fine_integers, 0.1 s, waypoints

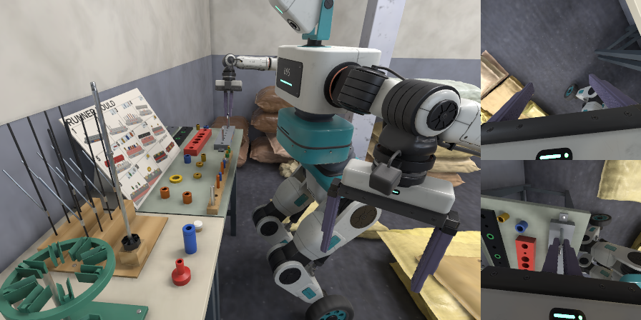R 264 -464 91, 7 25 -97, -96 28 0, 11. L 180 520 116, 0 0 -100, 71 -71 0, 128. Base. Camera 450 772 450, -18 -88 -44, -98 19 1
26403,-46378,9082,-17559,23368,2351,1058,17955,51961,11594,-29010,-12035,-66,12800,0,0,0

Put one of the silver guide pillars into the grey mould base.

26402,-46375,8284,-17650,23372,2266,12,17953,51965,11593,-29137,-11907,-31,12800,-6,-2,-1
